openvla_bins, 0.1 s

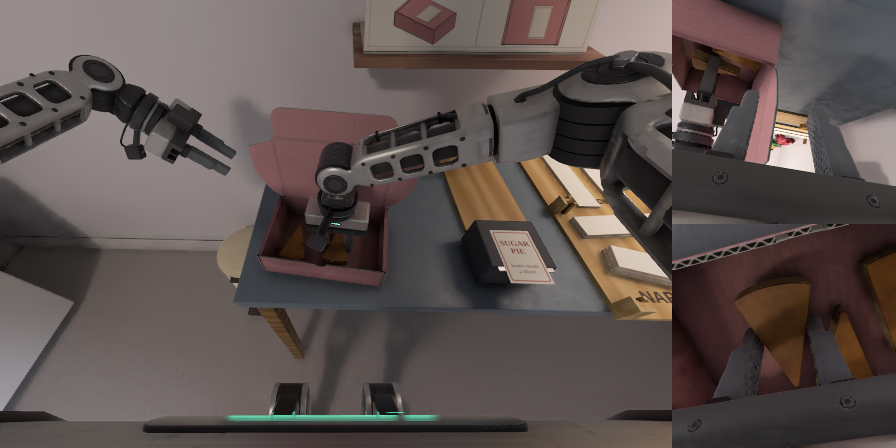R 3 44 536, 0 60 80, -99 -12 9, 37. L -225 -130 508, 70 42 58, -2 -80 60, 42. Base. Head 0 53. Camera 487, 0 -60 -80

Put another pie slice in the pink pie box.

128 129 129 128 128 128 82 128 128 128 128 128 128 96 128 128 128 128 128
